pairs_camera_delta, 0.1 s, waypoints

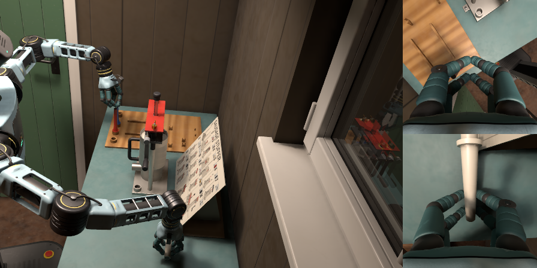R -114 388 1277, -12 79 61, 99 11 6, 15, tips 18 -15 131, 19 16 131, -19 17 131, -19 -14 131. L -386 -132 1656, 17 90 41, -51 43 -75, 0, tips 19 8 130, 19 -5 130, -19 -6 130, -19 7 130. Base. Camera 1870, 13 -81 -57

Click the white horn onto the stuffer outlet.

R: position x=+1 y=-9 z=-7 rotation rx=-0.3 ry=-0.7 rz=+0.1 grip=-14 thumb thumb_x=+0 thumb_y=+16 thumb_z=-7 index index_x=+0 index_y=-24 index_z=-11 middle middle_x=+0 middle_y=-23 middle_z=-10 ring ring_x=+0 ring_y=+20 ring_z=-10 | L: position x=+0 y=+0 z=+0 rotation rx=-0.2 ry=-0.4 rz=+0.0 grip=+1 thumb thumb_x=+0 thumb_y=-3 thumb_z=-1 index index_x=+0 index_y=+4 index_z=-1 middle middle_x=+0 middle_y=+3 middle_z=-1 ring ring_x=+0 ring_y=-4 ring_z=-2 | base forward=+0 left=+0 turn_left=+0.0
